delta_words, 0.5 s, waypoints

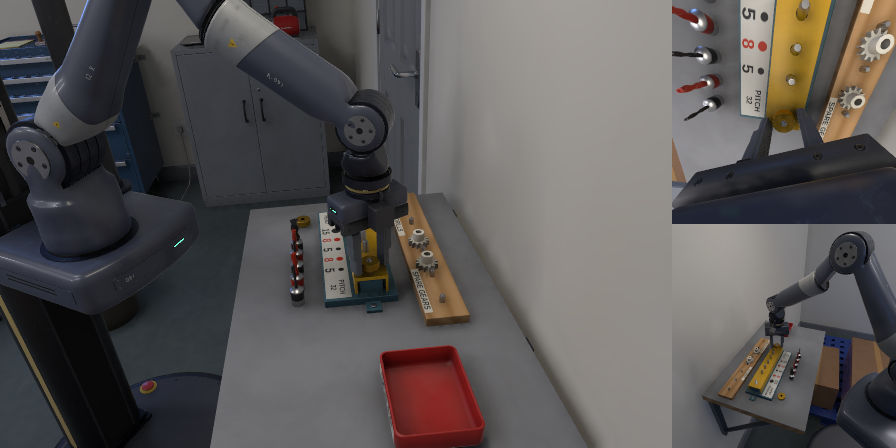R 23 438 639, -1 100 0, 87 0 49, 38. Base. Camera 502, -3 50 87, 100 7 0

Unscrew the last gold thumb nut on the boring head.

R right 0 tipnear 1 cw 63 B500500500
